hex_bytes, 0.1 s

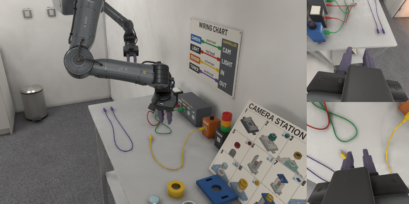R 49 585 1077, 9 98 20, 93 -1 -37, 26. L -135 503 1658, 11 57 -82, -99 0 -13, 30. Base. Camera 685, 0 42 91, 100 1 0

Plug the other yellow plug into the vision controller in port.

7C374B81D8558076B5B85800800800800800800AEA800800800
